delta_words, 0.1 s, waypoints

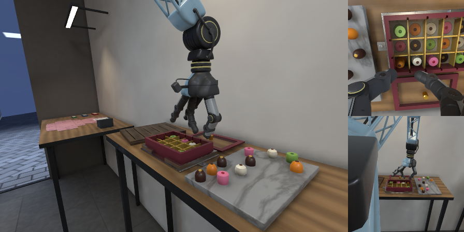R 77 145 533, -3 100 4, -51 -5 86, 34, tips 0 -30 176, 30 124 157, 0 27 179, -30 124 157. Camera 232, -1 18 98, 100 6 0

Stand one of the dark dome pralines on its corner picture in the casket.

R right 68 down 1 near 72 tipaway 1 ccw 2t500500500i500500500m500499500r500500500
